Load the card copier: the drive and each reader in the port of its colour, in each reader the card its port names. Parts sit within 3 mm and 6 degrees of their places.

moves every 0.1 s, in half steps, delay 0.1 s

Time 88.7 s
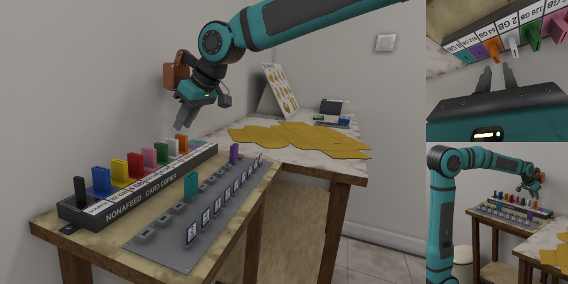C516 R482538418460587530439500420025

R553488493501552501500
R555490492500552500500
R555492494501550498500
R556494494501550498500
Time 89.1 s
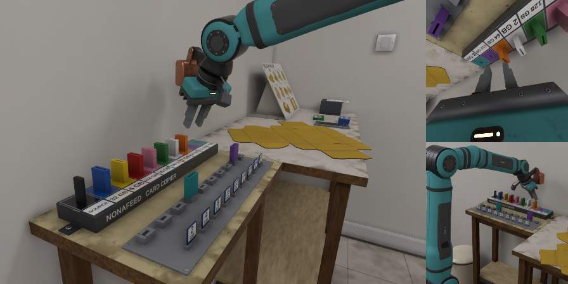C516 R490536417470587540419499442025

R555496494501552498500
R556498493500552500500
R555500493500552500500
R555502493500552500500
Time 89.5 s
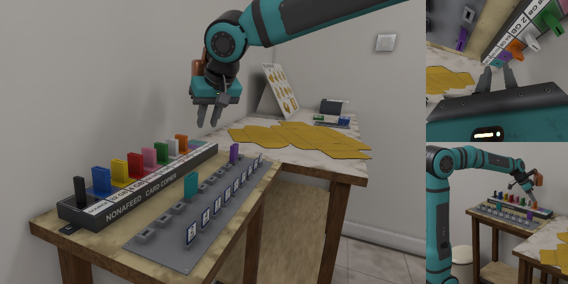C516 R499536416484587547405500468025

R555502494500552500500
R556504494500552498500
R555508494500550498500
R550512493500550498500
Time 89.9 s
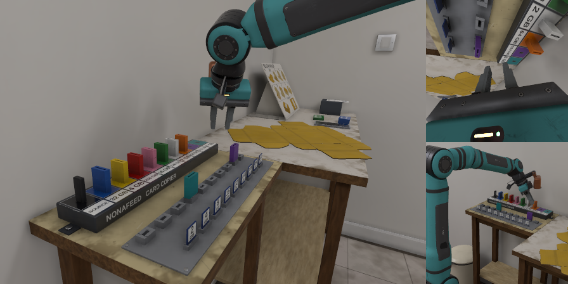C516 R508536415498587550400499497025

R544522494500550500500
R534534496500552500500
R524536497500548500500
R512530497499540498500
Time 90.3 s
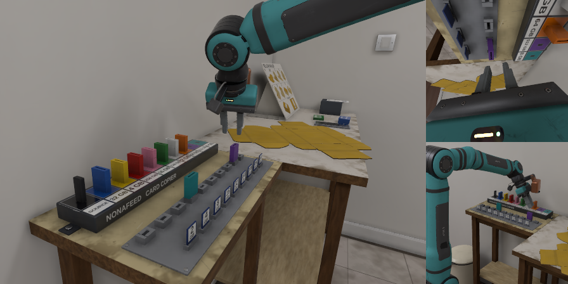C516 R516540414512587548403499526025

R506518498499526498500
hold
hold
hold
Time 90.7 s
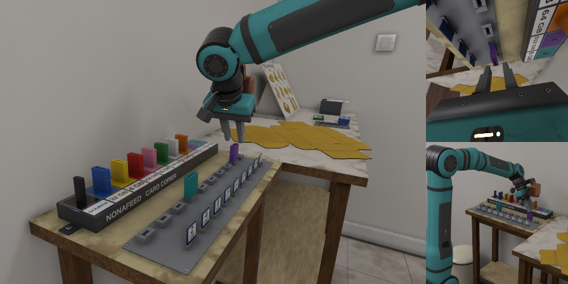C516 R517544414521587545410500543025

hold
R502506499
R504514498
R504528498
R504536498
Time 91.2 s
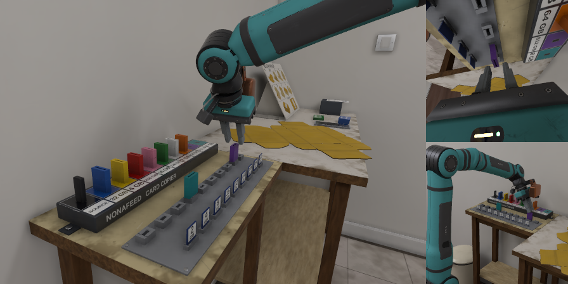C516 R517546414522587545410500543025

R502536499
R501530497
R501518497
hold
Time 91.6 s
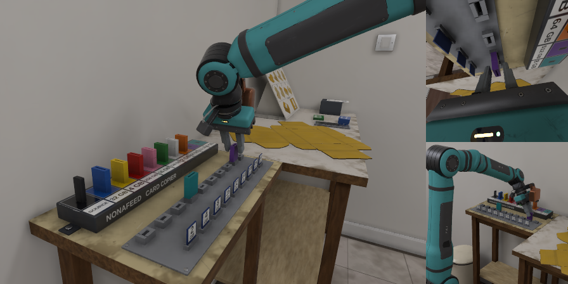C516 R517552414522587545410500543025

hold
hold
R502498499500500500475
hold
